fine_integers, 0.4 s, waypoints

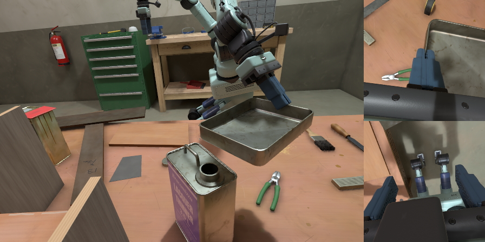R 363 3 486, 0 0 -100, 0 -100 0, 94. L -137 802 335, -48 50 -72, 72 69 -1, 2. Camera 41 1247 520, 12 -89 -45, -99 -9 -8
36326,336,48647,31409,-2,5,9400,-13693,80181,33513,-9462,-22164,-3719,222

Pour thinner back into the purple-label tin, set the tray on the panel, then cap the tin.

36349,310,48625,31416,-2,4,9400,-7209,70762,32826,-9483,-22528,-3896,13
